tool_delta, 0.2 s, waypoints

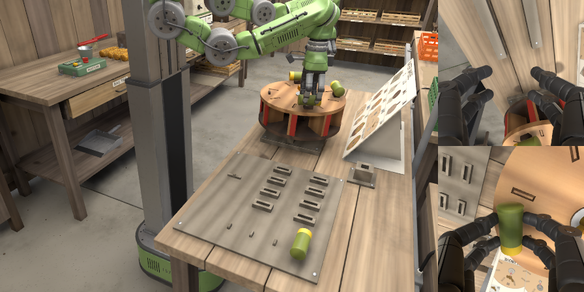R 298 408 988, -1 100 -7, 7 7 100, 26, tips 18 -21 146, 18 21 146, -18 21 146, -18 -21 145. L 434 407 1407, -9 99 -10, 70 0 -72, 50, tips 18 33 147, 18 -33 147, -18 -33 146, -18 33 147. Base. Camera 1414, 1 52 86, 100 -1 0

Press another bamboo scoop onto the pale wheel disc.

R504500510501500500485t500500500i500500500m500500500r500500500 L499499500501499501501t500500500i500501500m500500500r500499500 B500499500
